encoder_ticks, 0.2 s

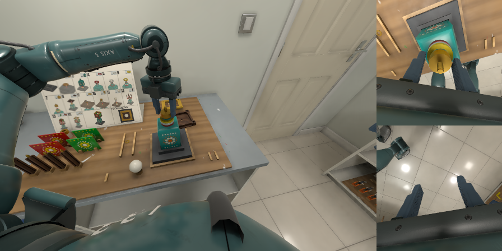R joints 106 73 -78 108 -76 114 -23, 379 -361 271, 0 1 -100, 88 -47 0, 63. L joints 105 42 -91 103 -77 96 54, 443 169 209, 0 -1 -100, -13 -99 1, 48. Torso joints 322. Base. Head 12 43. Camera 110 17 476, 72 15 -68, 21 -98 0
3259,2875,1157,3281,1188,3341,1789,63,3243,2531,1013,3222,1177,3139,2660,48,322,0,0,2048,2184,2536

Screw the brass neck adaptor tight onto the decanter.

3259,2875,1157,3281,1188,3341,1790,63,3242,2530,1014,3221,1177,3140,2657,9,322,0,0,2048,2184,2536
